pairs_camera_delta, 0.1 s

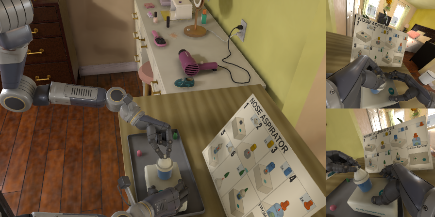R 12 239 924, 6 -9 99, 98 -18 -7, 71, tips 15 4 124, 21 90 125, 4 89 125, -12 89 122, -22 84 109. L 5 141 931, 22 94 -26, -96 17 -20, 0, tips 18 -36 124, 17 -55 126, 7 -45 63, -10 -42 56, -22 -42 51. Base. Camera 861, 1 -77 -64

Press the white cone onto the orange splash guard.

R: position x=-2 y=+3 z=+3 rotation rx=+0.2 ry=-0.7 rz=+0.9 grip=+1 thumb thumb_x=+0 thumb_y=+1 thumb_z=+0 index index_x=+0 index_y=+0 index_z=+0 middle middle_x=+0 middle_y=+0 middle_z=+0 ring ring_x=-1 ring_y=-1 ring_z=+0 little little_x=-6 little_y=-6 little_z=+1 | L: position x=+1 y=-2 z=-2 rotation rx=+0.5 ry=-0.4 rz=+0.8 thumb thumb_x=-2 thumb_y=-11 thumb_z=-3 index index_x=+1 index_y=+12 index_z=-4 middle middle_x=+0 middle_y=+1 middle_z=+1 ring ring_x=-1 ring_y=+0 ring_z=+1 little little_x=+0 little_y=+0 little_z=+0 | base forward=+0 left=+0 turn_left=+0.0
